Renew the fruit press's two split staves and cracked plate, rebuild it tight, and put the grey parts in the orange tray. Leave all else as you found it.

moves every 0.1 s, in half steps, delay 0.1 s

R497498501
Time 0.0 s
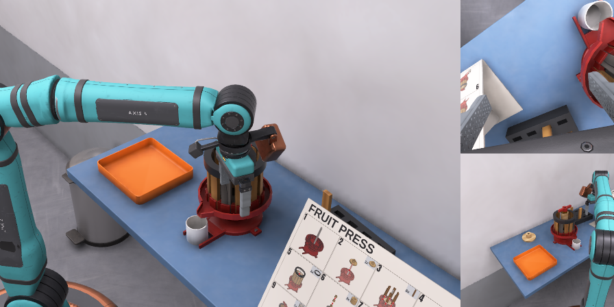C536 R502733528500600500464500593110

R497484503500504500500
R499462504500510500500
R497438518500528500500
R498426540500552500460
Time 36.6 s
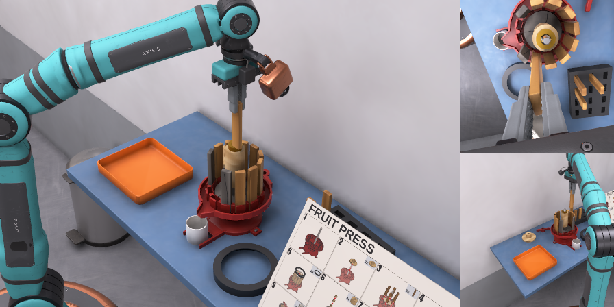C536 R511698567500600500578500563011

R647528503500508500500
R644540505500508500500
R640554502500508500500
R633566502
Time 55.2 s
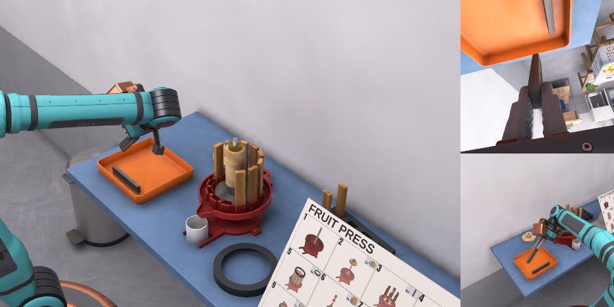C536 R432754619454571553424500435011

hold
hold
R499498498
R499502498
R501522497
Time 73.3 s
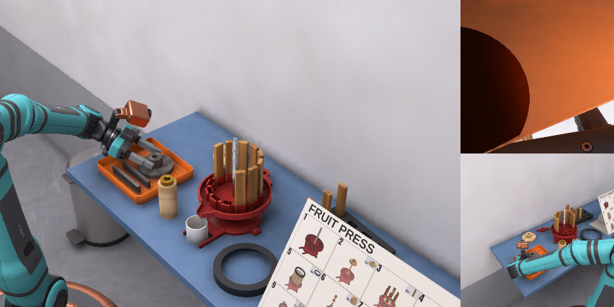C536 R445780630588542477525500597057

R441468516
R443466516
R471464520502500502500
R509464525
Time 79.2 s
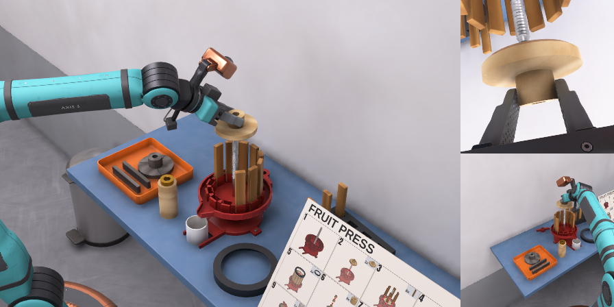C536 R505713578573559535457499590041

hold
hold
hold
R497512500
R497526503498500501500
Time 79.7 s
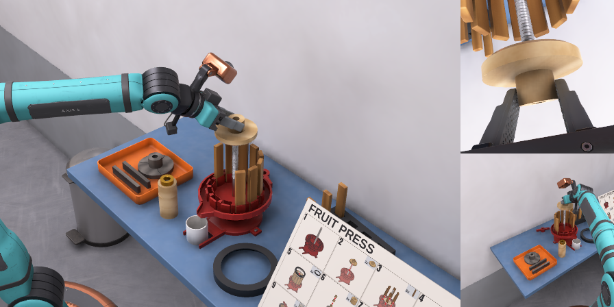C536 R504714578573559535457500590041

R497536503
R497538500
R497554497
R499568498500500497500
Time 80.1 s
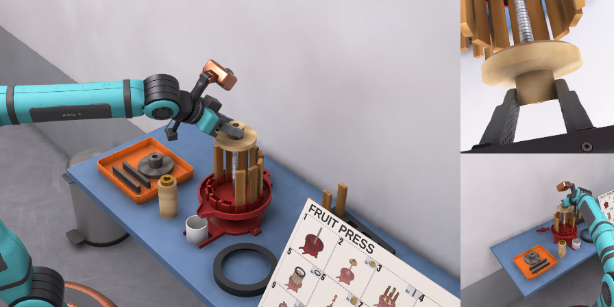C536 R504721578573559535457500590041

R498578501505498488500
R498576501512498477500
R497568500514500473500
R497558500513502474500
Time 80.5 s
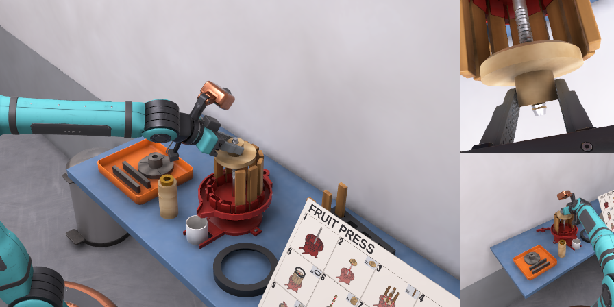C536 R505735578577551538456500590040

R499558498508502481500
R499570498
R499580498500500497500
R497586500498500504500
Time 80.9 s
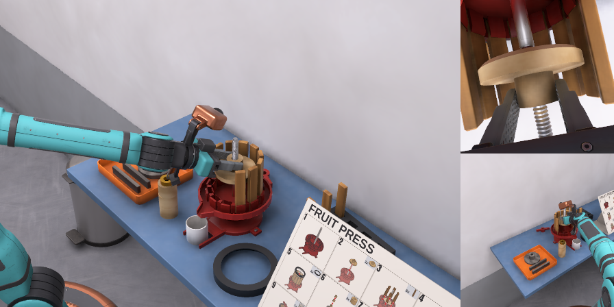C536 R504748578582541539457500590040

R497578500
R497562500
R497538500
R497518500
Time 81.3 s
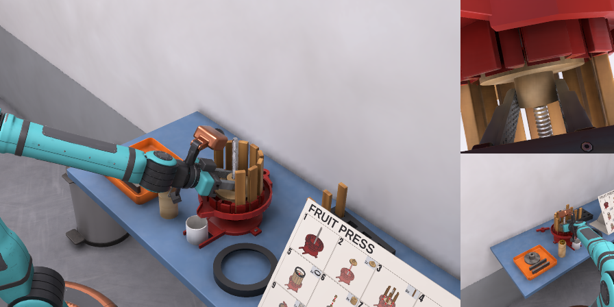C536 R504761578582542539457500590040

hold
hold
hold
R499500498500500500517
hold
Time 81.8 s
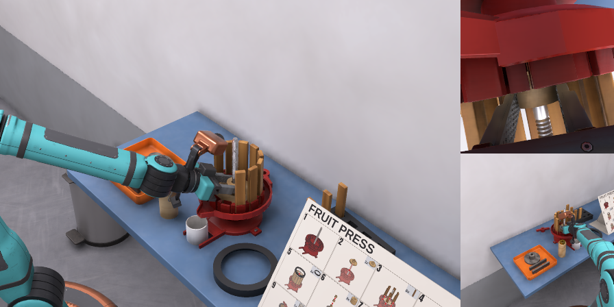C536 R504763578582542539457500590040

hold
hold
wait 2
R478488491
R458476482
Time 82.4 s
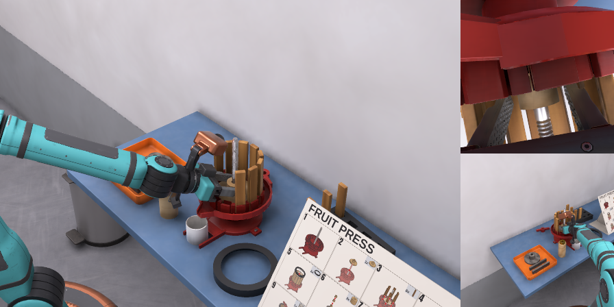C536 R504763578582543539457500590057

R434464470500498500500
R422460464498494501500
R411462462498482501500
R403466460498468504506
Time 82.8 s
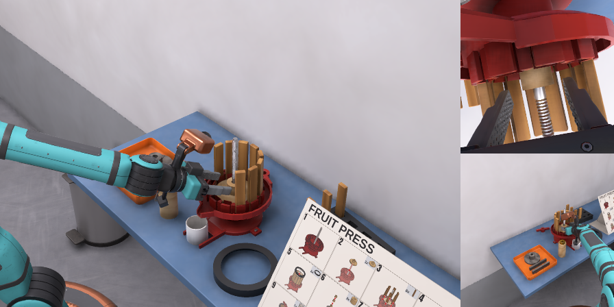C536 R492757572580543541454500589057

R402476461498458504500
R404488463496452505500
R405500466496450505500
R400520465496444506500
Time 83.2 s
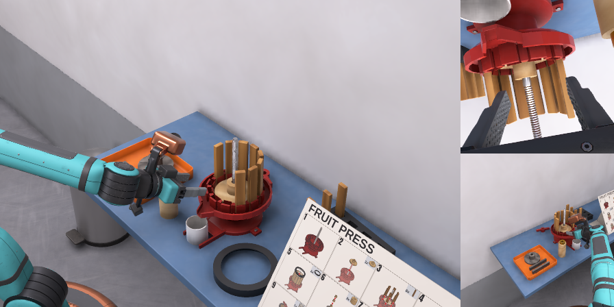C536 R474753565566545560433501574063

R394538462496438506500
R404556473497442505500
R424566489497452505500
R452564509498466504500
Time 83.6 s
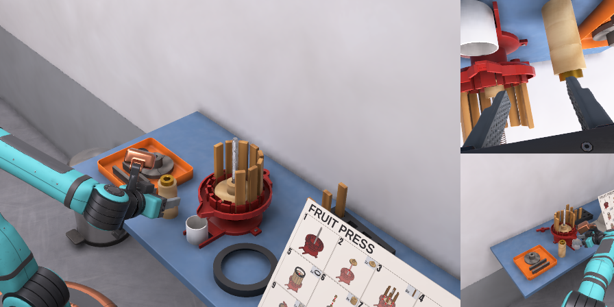C536 R456761560541549577411501546063

R478552524498476502500
R493534524
hold
R500502502500498500500
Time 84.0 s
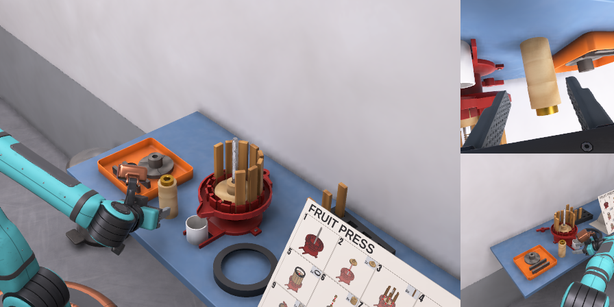C536 R452770563529550582406500534063

hold
hold
R504510517
R512522538
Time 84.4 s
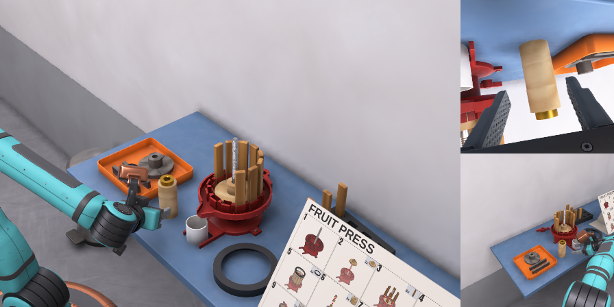C536 R452770564529550582406500533063

R520534557
R523540565500500502500
R523540565
R519534559500500500500
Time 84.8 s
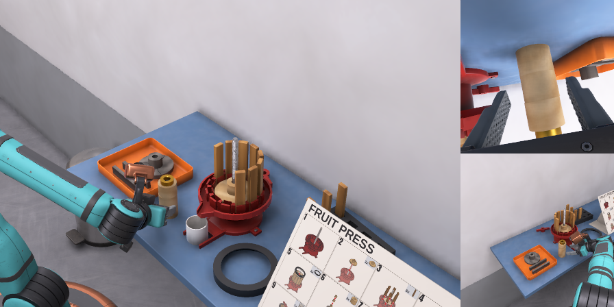C536 R456777574528550582406499533063

R513526544
R508518531
R504510517
hold
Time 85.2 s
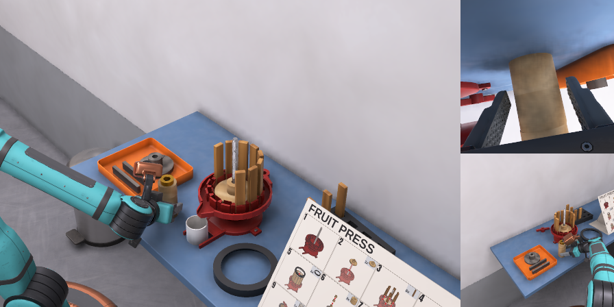C536 R458782582528550582406500533063

R500498500
hold
R500498498500500500460
R500498498500500500460
R498498500500500500460
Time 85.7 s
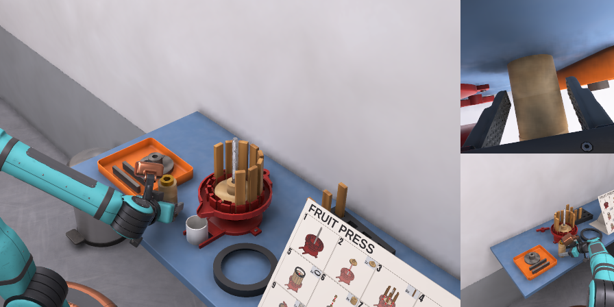C536 R459782583528550582406500533049

R498498500500500500490
R498498500500500500490
R498498498500500500490
hold
hold
R500498500
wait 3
R498470500
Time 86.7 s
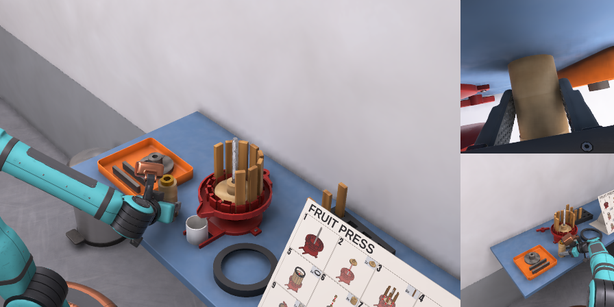C536 R459782583528550582406500533047

R500438498500504500500
R504396498500512498500
R508370497500520498500
R518352496500532498500
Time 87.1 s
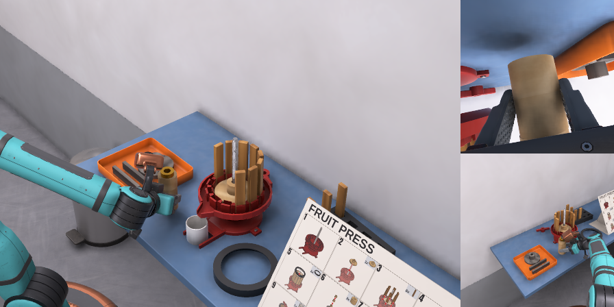C536 R460770582532551580407500537047

R530346494502540500500
R546346492502546498500
R560350492502550498500
R577358489502552498500
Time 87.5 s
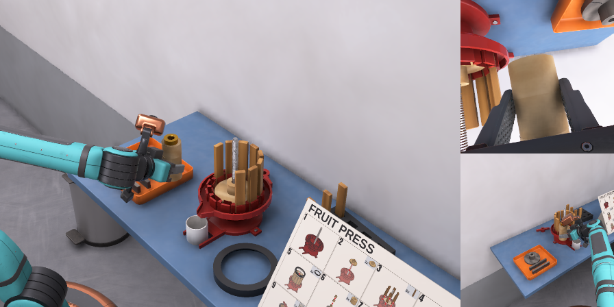C536 R466742581551551569419499559047

R592368489502554498500
R611384488501550497500
R625404489501546497500
R630434490501536497500
